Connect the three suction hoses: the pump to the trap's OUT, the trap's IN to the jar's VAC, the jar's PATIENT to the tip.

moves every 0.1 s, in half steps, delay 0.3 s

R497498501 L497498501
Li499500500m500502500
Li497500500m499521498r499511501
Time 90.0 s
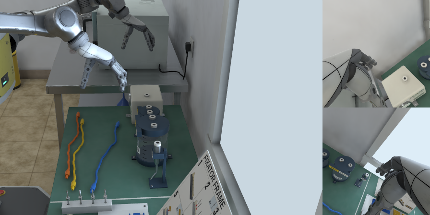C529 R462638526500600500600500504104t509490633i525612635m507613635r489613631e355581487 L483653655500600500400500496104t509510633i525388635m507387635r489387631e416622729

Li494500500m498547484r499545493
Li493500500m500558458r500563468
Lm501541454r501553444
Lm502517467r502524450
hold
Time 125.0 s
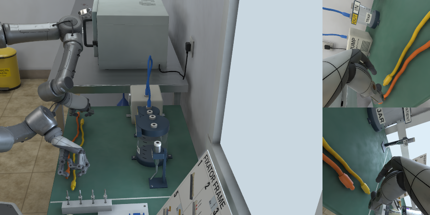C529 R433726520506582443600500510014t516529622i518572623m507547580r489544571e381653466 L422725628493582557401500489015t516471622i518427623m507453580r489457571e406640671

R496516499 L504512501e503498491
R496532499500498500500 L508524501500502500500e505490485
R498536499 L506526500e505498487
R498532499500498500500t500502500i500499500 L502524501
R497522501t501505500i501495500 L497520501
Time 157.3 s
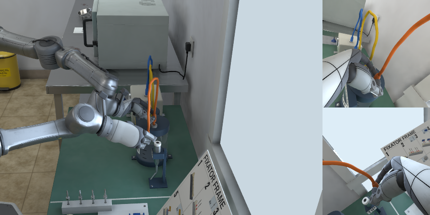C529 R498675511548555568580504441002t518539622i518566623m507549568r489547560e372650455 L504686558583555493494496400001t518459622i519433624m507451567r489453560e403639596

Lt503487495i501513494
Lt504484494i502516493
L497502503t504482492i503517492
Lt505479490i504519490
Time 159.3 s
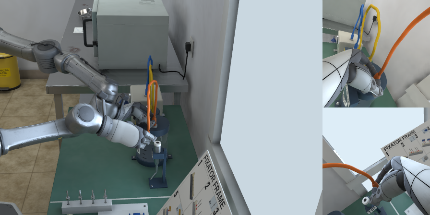C529 R498675511548555568580504441002t518539622i518566623m507549568r489547560e372650455 L504690558583555492494496400001t518459622i519434623m507451567r489453560e402642595

Lt504468481i507531479
Lt504468481
Lt503475487i505525486
L495496502t501491496i502509496
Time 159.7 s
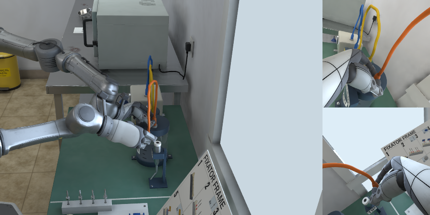C529 R498675511548555568580504441002t518539622i518566623m507549568r489547560e372649455 L504689558583555493494496400001t518459622i519433623m507451567r489453560e402641596

Lt500501500i500500501
L495498502i500499500
Lt500501500
Lt500501500i500500499
Lt500503500i500498500
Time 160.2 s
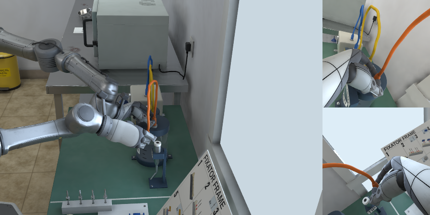C529 R498675511548555568580504441002t518539622i518566623m507549568r489547560e372649455 L504689558583555493494496400002t518460622i519432624m507451567r489453560e402641595

Lt499508500i499495500m500501504r500502503
L494498504i499495500m500501506r500501505
L483494507i499497500m500501506r500501506
L468490507t500503500m500500507r500501506
L454484509500504500500t500503500m500500506r500501505
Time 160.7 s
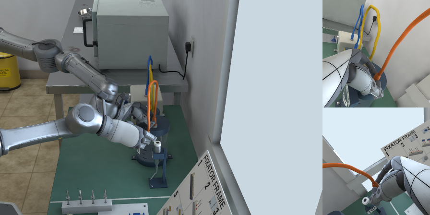C529 R498675511548555568580504441002t518539622i518566623m507549568r489547560e372650455 L504690558583555493494496400010t517466622i518428624m507452570r489454562e402641595

L445480512499510502500i500501500m500501505r500502504
L446478515500520506500i500502500r500501503
R498498506 L450476516501528509500
R504498518501504498500 L451478518501532509500
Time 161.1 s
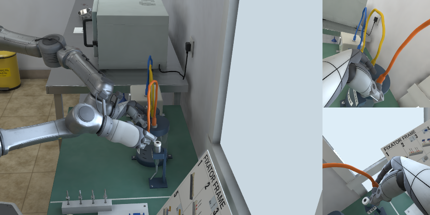C529 R498675511548555568580504441002t518539622i518566623m507549568r489547560e372649455 L497688558583555490491496400015t516470622i517426624m507452578r489455569e407635607

R514498533501508498500 L452478521501534509500
R521498548501510498500 L453478524503534510500
R523498555501512496500 L454480528503534510500
R522506552499512496500t501511495i502490495 L455484531503534510500
